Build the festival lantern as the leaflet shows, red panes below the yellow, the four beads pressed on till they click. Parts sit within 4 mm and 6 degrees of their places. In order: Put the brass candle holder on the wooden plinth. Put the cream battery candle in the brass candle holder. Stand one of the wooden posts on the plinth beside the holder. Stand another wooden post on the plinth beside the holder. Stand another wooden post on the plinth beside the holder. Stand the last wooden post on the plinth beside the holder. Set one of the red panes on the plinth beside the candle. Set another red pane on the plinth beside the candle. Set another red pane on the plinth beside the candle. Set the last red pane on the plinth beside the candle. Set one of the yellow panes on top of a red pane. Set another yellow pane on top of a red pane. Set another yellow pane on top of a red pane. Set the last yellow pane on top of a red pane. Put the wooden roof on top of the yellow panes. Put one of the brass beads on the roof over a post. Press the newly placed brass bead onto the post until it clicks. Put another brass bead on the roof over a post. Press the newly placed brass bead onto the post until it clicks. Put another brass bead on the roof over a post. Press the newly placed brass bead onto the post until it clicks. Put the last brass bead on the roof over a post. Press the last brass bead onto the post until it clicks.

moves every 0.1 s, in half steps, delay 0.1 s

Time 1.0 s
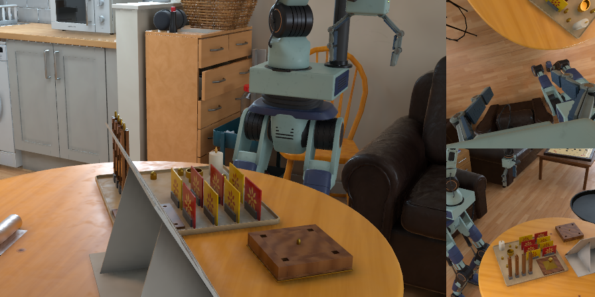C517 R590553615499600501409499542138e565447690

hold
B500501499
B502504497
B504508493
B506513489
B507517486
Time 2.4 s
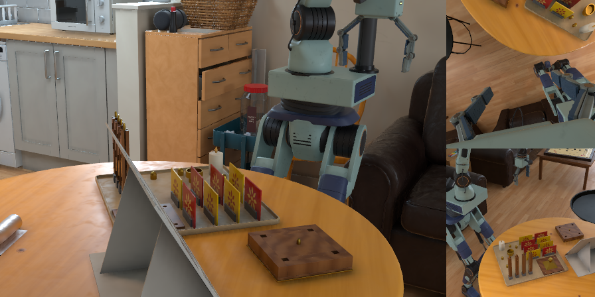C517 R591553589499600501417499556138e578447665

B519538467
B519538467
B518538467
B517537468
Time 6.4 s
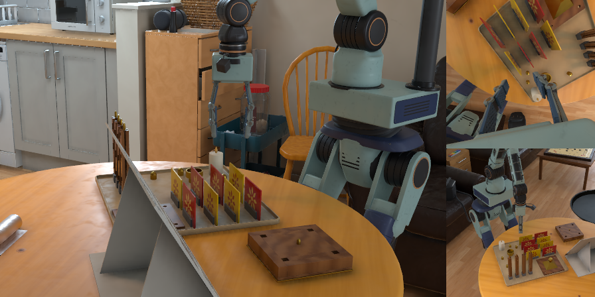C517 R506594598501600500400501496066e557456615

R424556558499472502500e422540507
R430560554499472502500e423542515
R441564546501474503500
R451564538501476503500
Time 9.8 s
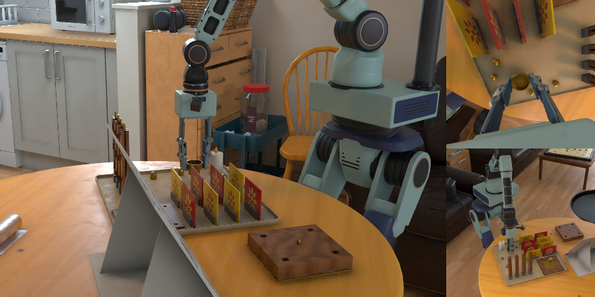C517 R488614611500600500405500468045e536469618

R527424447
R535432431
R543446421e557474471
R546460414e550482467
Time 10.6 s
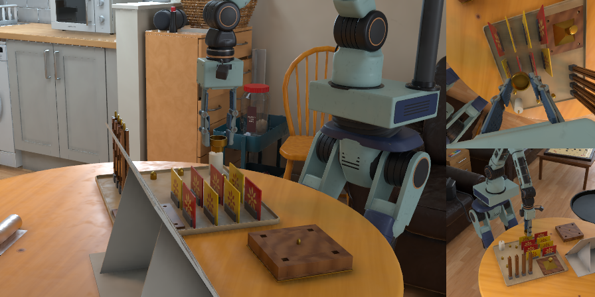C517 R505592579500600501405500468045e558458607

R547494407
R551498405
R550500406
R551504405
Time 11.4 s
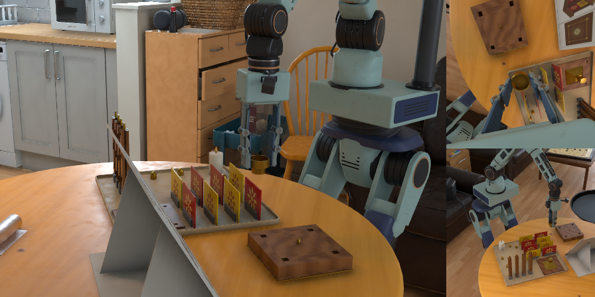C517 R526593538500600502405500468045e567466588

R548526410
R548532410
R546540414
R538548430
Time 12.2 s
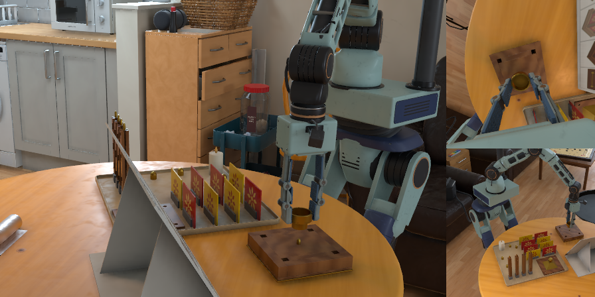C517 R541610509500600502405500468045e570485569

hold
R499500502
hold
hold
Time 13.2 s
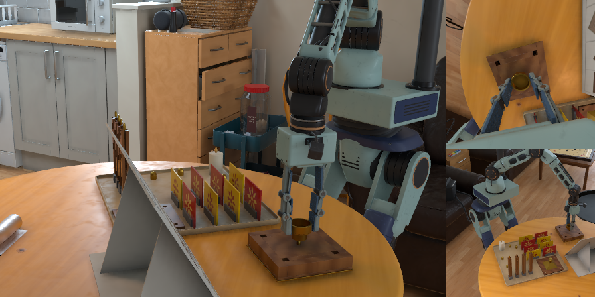C517 R541615509500600501405500468045e570487567

R500514500
R500504500
hold
hold
R500502500500500500517
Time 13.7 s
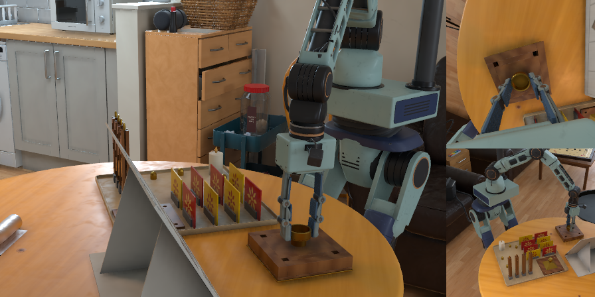C517 R541617509500600501405500468045e569488567

hold
hold
hold
hold
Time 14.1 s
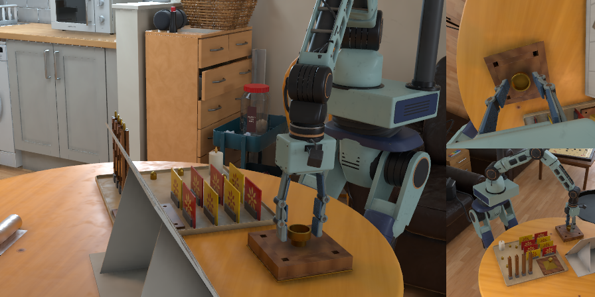C517 R541617509500600501405500468062e569488567

hold
R500478500
R499458502
R498452508
R494458520
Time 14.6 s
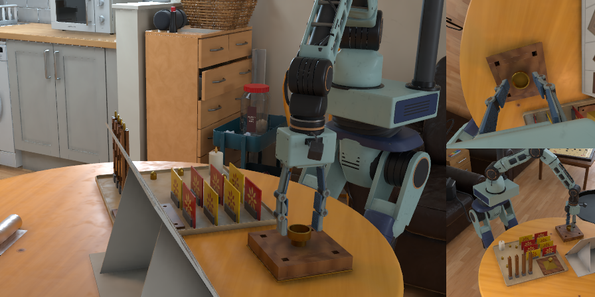C517 R541611509499600501405500468062e570484569

R485458546e503456533
R474456572501500498496e499446547
R470458590
R467466595
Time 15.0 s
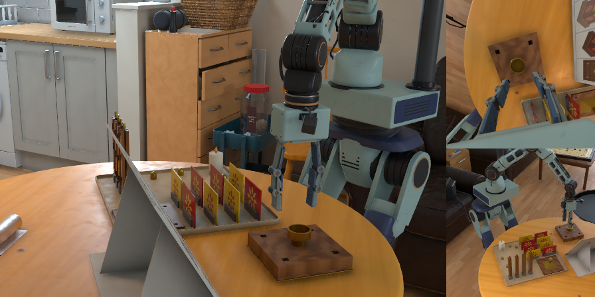C517 R537602521500600501405500468059e570472579

R467474600
R466478602
R466482602
R463484603
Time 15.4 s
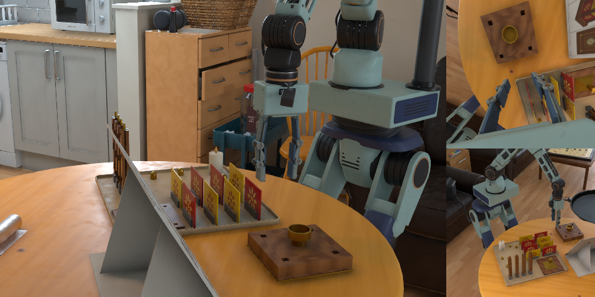C517 R530596543500600500405500468058e567463593

R463486603
R464488605
R465492603
R466494602
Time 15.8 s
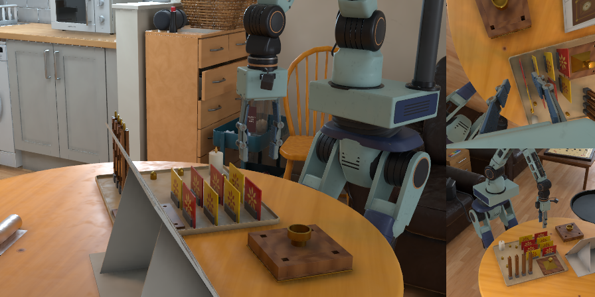C517 R523593565500600500405500468058e564457605

R465494603
R465496603
R465498603
R465502603
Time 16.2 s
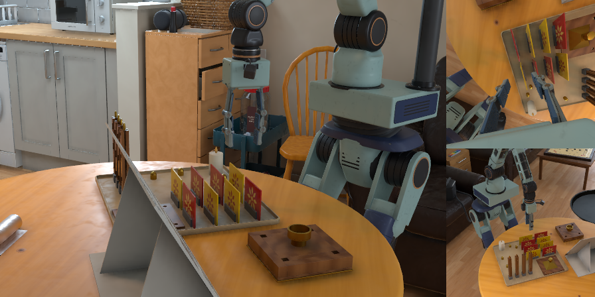C517 R515592587501600500405501468058e562454616

R463504604e486496531
R466508602
R466514602
R465520599
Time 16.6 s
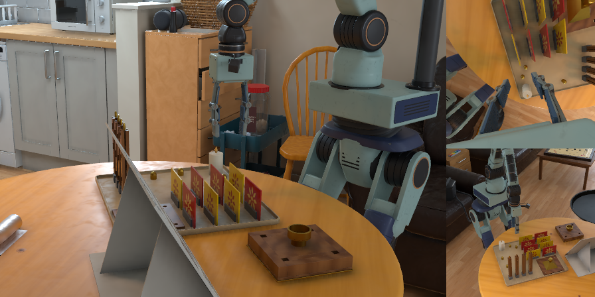C517 R508594609501600500405501468058e557454623

R470530586
R477538567
R488536537
R495532515
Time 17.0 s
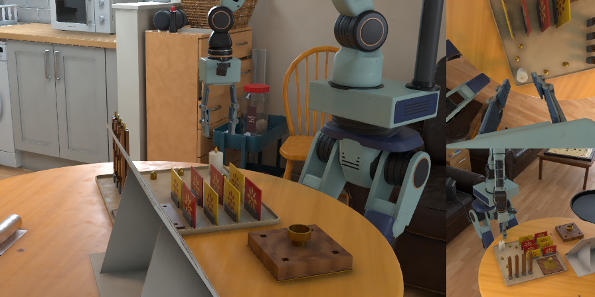C517 R502600626501600500405501468058e548457628

R498518504
hold
R500500500499500502500
hold
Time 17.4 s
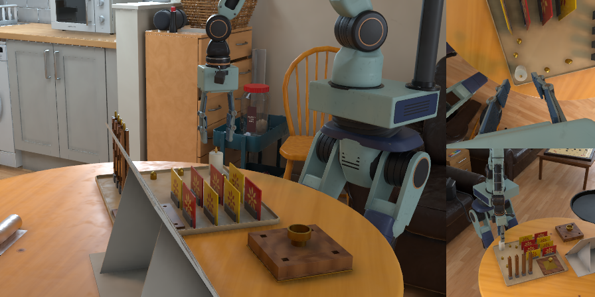C517 R502604627501600500405501468058e547459628

hold
R500514500
R500532500
R500544500
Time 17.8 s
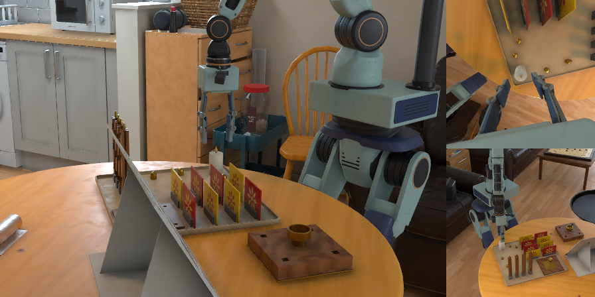C517 R502606627500600500405500468058e544460628

R498548499
R500542500
R501534498
R501520498
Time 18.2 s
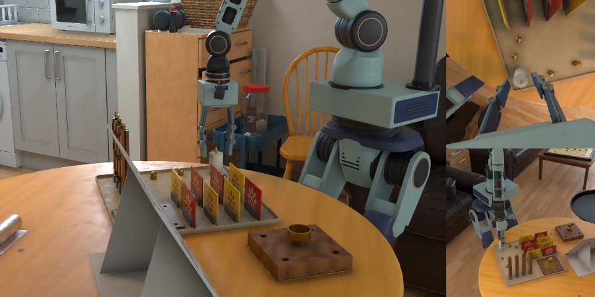C517 R502615627501600500405501468058e537466627

hold
hold
R500498500500500500460
R500500500500500500460
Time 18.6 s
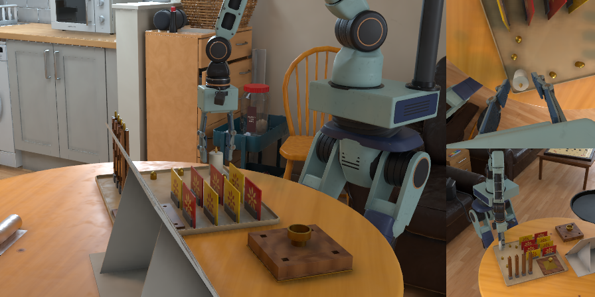C517 R502617627500600500405500468058e536466627

R500500500500500500460
R502500501500500500460
R500500500500500500463
hold
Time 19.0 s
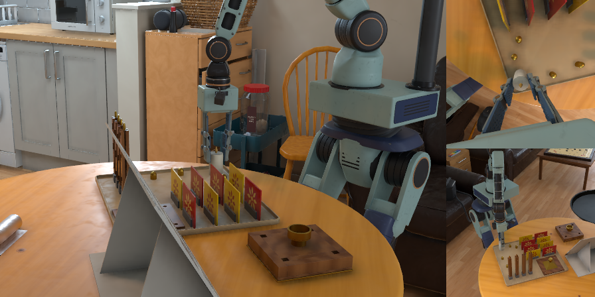C517 R502617627500600500405500468037e536466627

hold
hold
R501480498
R503458495
R507432481e557460484
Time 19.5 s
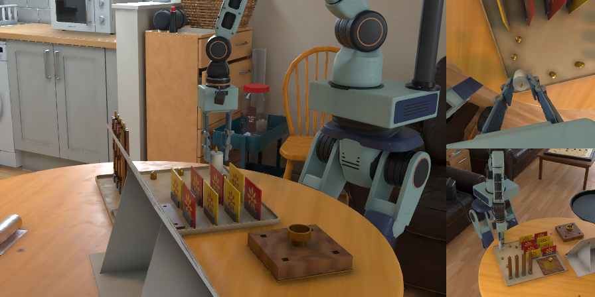C517 R502614626500600500405500468036e540463627

R513418466e574456479
R519418445e578458479
R526428428
R528440413
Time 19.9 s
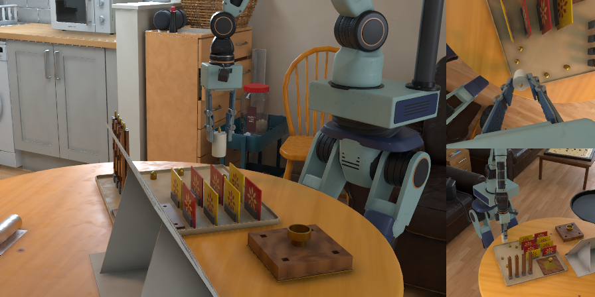C517 R505598618500600500405500468036e556454623

R532450406
R533460405
R533466400
R533474400
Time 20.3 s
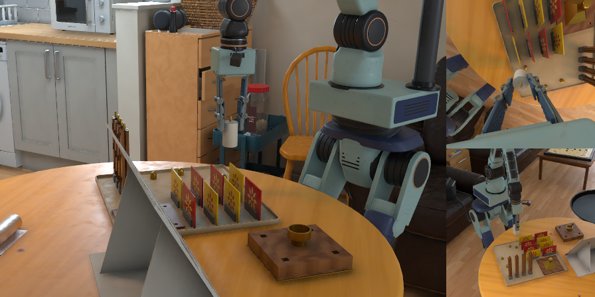C517 R512587598500600501405500468036e566451619

R535480397
R534484398
R535488397
R534492398
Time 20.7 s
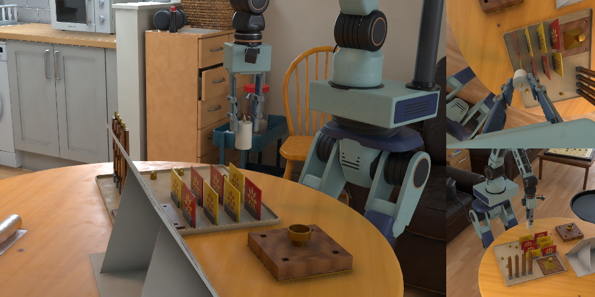C517 R519583576500600501405500468036e569452612

R535496397
R535498397
R536502395
R536506395
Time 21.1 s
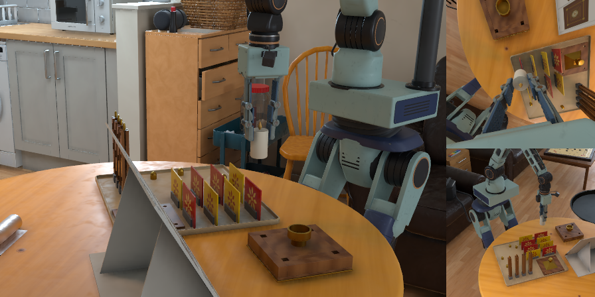C517 R526582553500600501405500468036e570456602

R534510398
R534514398e507536438
R536520399
R536528399
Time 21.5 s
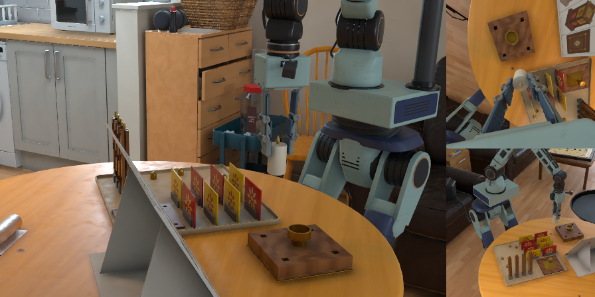C517 R534585531500600501405500468036e571464589

R531534404
R527546420498500499500
R522554439
R511550465
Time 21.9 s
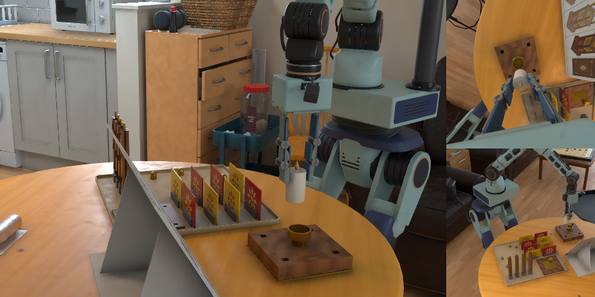C517 R540593512500600502405501468036e571476576

R503536486
R499518497
hold
hold
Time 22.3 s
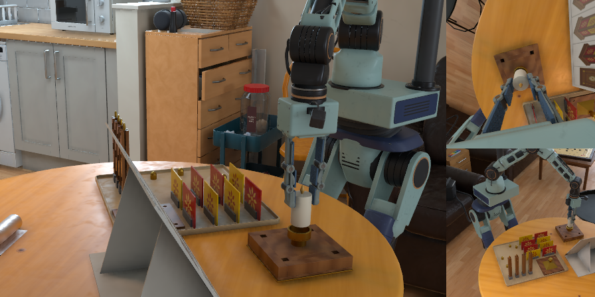C517 R541600509500600501405501468036e570479573

hold
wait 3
R500512500
R500522500
R500528500
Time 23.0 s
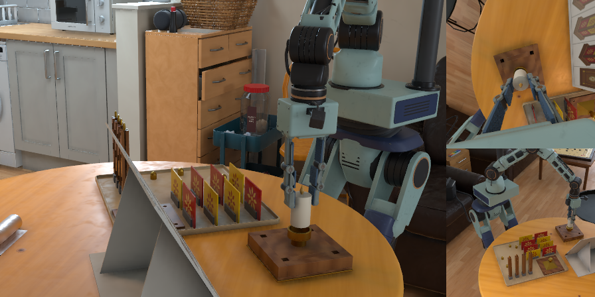C517 R541602509500600501405500468036e570480572

R499526502
R500516500
R500506500
hold
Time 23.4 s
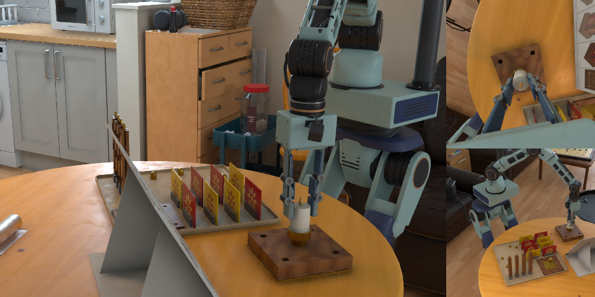C517 R541606509500600501405500468036e569482571

hold
R502502501500500500517
hold
hold
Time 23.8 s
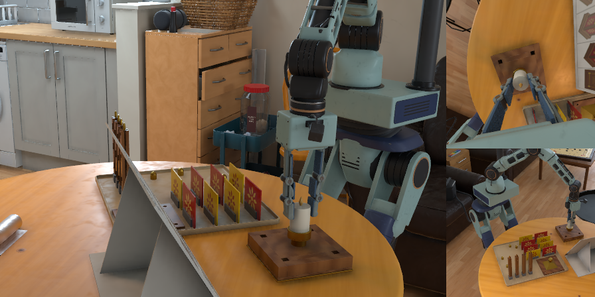C517 R541606509500600501405500468039e569482571

hold
hold
hold
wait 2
R500476500
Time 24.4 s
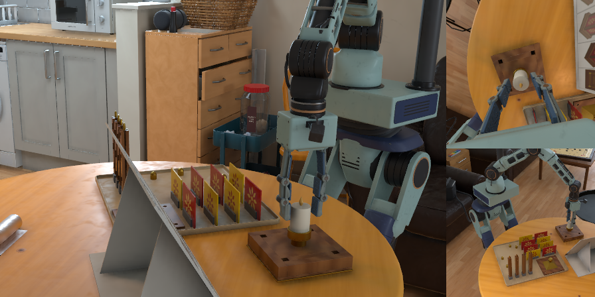C517 R541606509500600501405500468054e569482571

R498452499
R497448501
R493454505
R477452519
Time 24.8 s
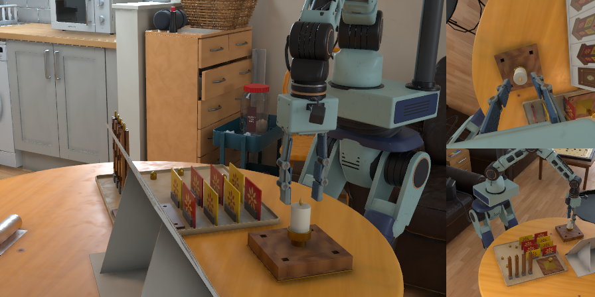C517 R541596509500600500405500468054e570477575

R456444534500500500482
R437446549
R426452557e481474537
R419460562
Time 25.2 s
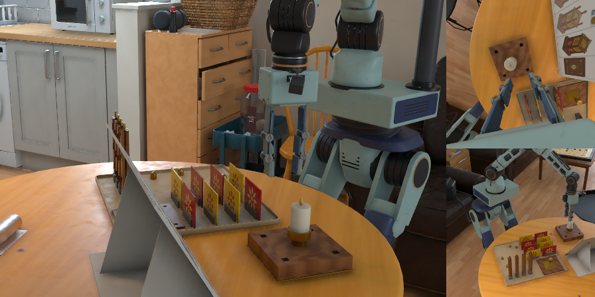C517 R528585519500600500405500468036e567470584

R420464560
R415466565
R418472564
R416474563
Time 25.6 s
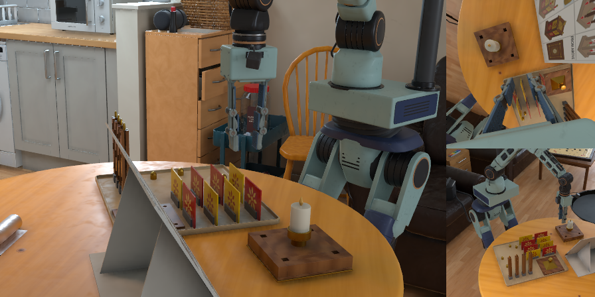C517 R510577533500600500405500468036e560466592

R416476563
R413476566
R415478566
R415482565
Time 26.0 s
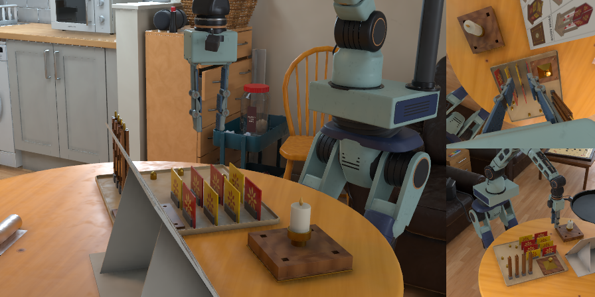C517 R492572547501600500405500468036e553466598

R416486563502502501500
R413486566
R415488566
R415492566e456522516
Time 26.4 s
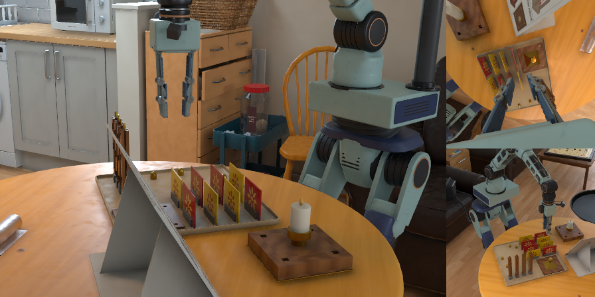C517 R473569561501600501405501469036e544470603

R415496565e455528513
R413502566
R415508565
R427520555
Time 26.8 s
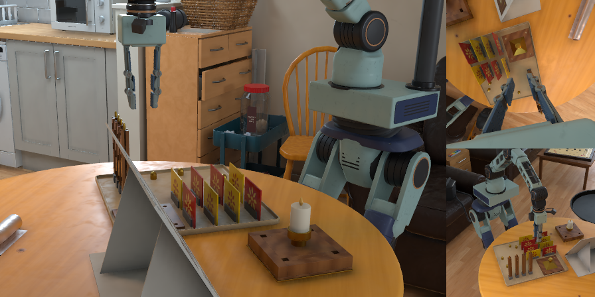C517 R455569575501600500405501469036e533477607

R445532542
R468536524
R487530509
R497516501
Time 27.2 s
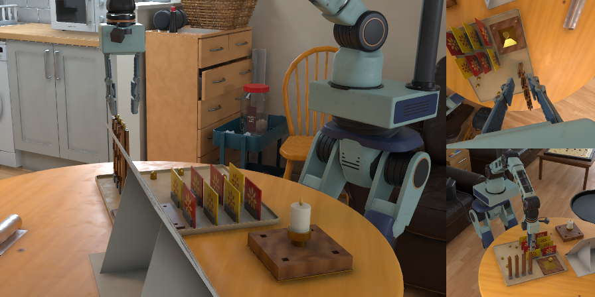C517 R447576581501600500405501469036e526484609

hold
hold
hold
R500518500
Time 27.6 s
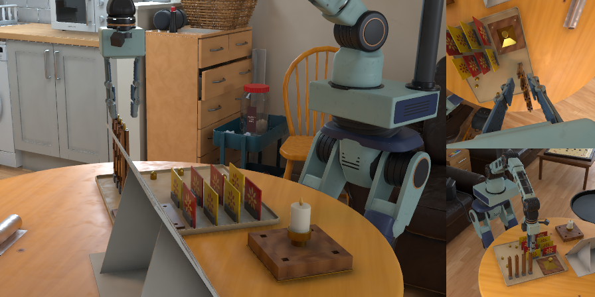C517 R447577581500600500405501469036e526484608

R500536500
R500550500
R500554500
R500548500
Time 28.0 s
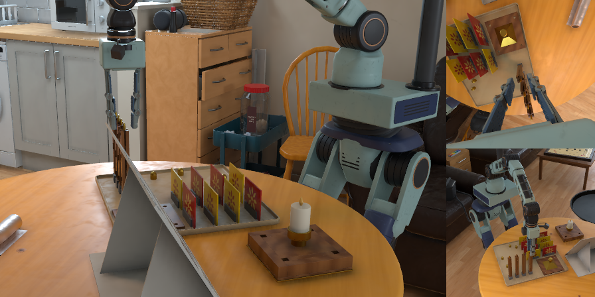C517 R447586581501600501405501469036e524487608

R500538500
R502522501
R500508500
R500500500
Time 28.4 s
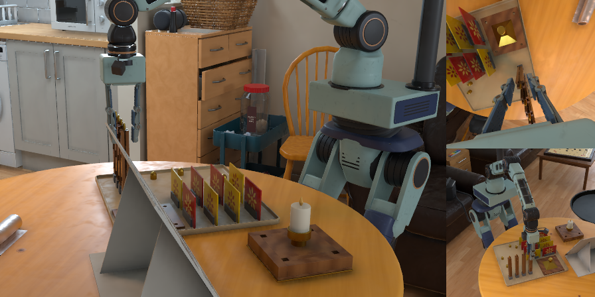C517 R447592581500600500405501469036e523489607

R500500500500500500464
hold
hold
hold
hold
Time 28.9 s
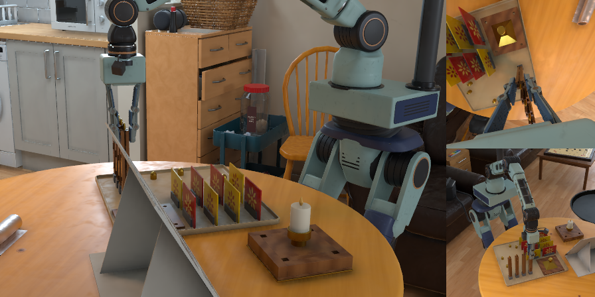C517 R447592581500600500405501469018e523489607

hold
hold
hold
R500476500
R500456500
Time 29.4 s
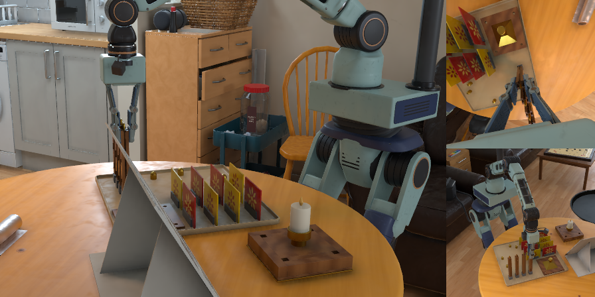C517 R447591581501600501405501469017e524488607

R504450497
R510456494
R526450480
R547442465
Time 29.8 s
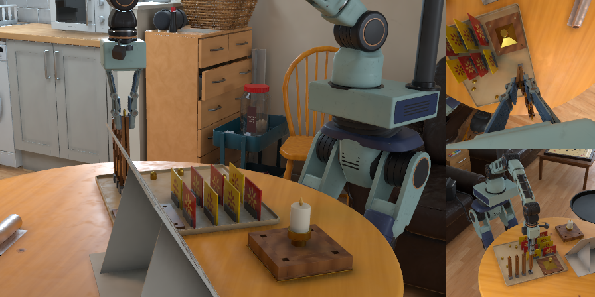C517 R448581580500600500405500469017e528482608

R564440454
R575446446
R578454443e556456482
R581456442e556460482
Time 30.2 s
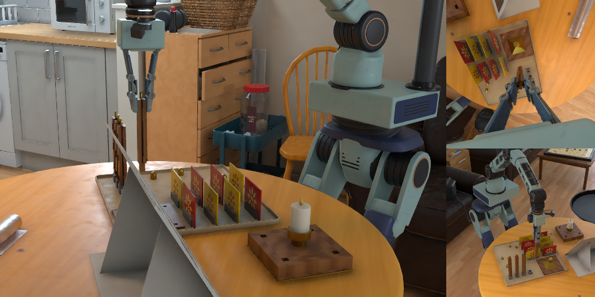C517 R463569569500600500405500469017e540471605

R581460442
R582464441
R584466437
R583470439
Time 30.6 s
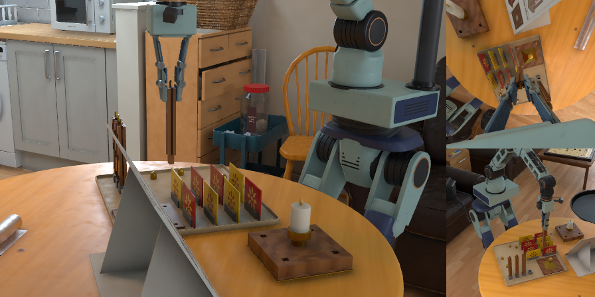C517 R480560557500600501405500469017e552464603

R583472439
R585476440
R585478438
R585480438
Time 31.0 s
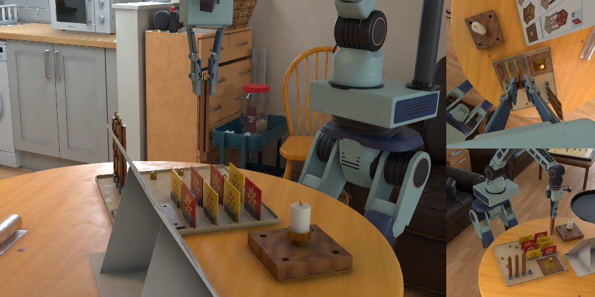C517 R499555543500600501405500469017e561460601

R583482439
R585486438
R586490436
R586494436
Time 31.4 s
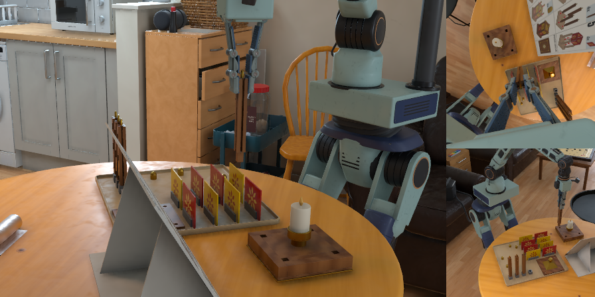C517 R517551530500600501405500469017e568459597

R586500436
R588508437
R586516436e531514466
R583524439
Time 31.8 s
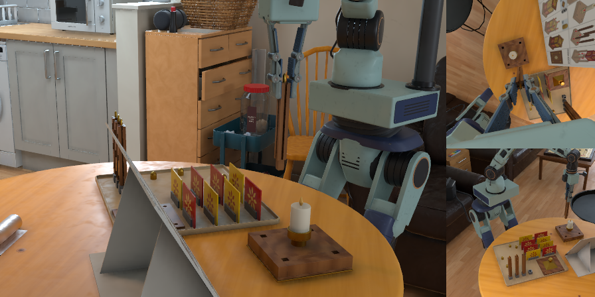C517 R536552516500600501405500469017e574461591

R580538440
R575554446
R560572457
R543582468
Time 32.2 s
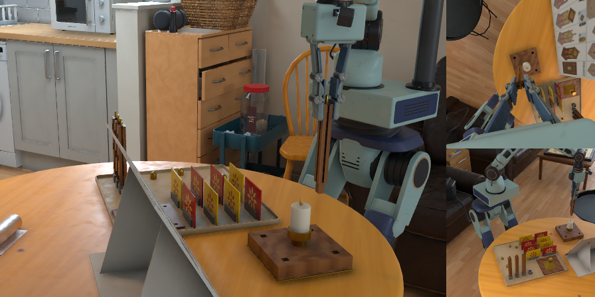C517 R553561504500600502405500469017e578467582

R524580483
R511566492
R504556497
R500548500
